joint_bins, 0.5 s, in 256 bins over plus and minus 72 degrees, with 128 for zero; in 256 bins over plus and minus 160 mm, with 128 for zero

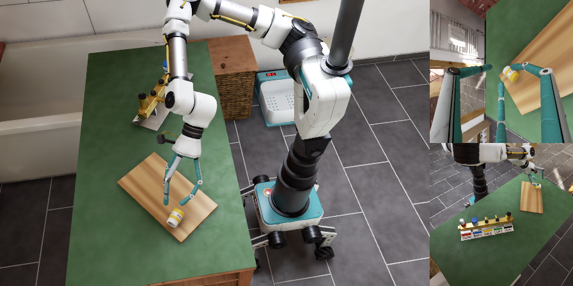R joints 117 18 -110 110 -111 36 59, 516 205 972, 40 59 -70, -46 -53 -71, 50, tips 0 -31 199, 27 16 199, -27 15 200. Torso joints 298. Base. Camera 446 681 1891, -8 -58 -81, -99 15 -1

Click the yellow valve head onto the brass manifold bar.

124 123 127 127 118 131 135 72 128 128 128 128 128 128 128 128 128 128 128 128 128
